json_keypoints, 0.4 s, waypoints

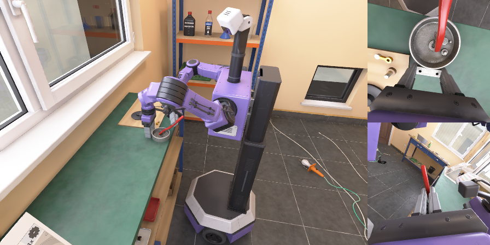R 307 166 911, -36 92 -15, 63 37 68, 8. L 435 197 843, 0 0 -100, -11 99 0, 57. Base. Camera 19 1017 1528, 22 -79 -57, -96 -28 2
{"right": {"points": [351.0, 56.1, 929.4, 298.4, 161.2, 901.3, 316.2, 171.5, 920.4]}, "left": {"points": [435.0, 196.4, 963.5, 430.9, 235.0, 843.5, 439.6, 158.1, 843.4]}, "base": [0.0, 0.0, 0.000]}

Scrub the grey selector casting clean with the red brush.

{"right": {"points": [353.6, 58.2, 927.7, 303.6, 164.6, 901.9, 316.5, 172.0, 915.4]}, "left": {"points": [436.0, 196.9, 962.2, 432.0, 230.3, 842.2, 439.6, 163.6, 842.1]}}
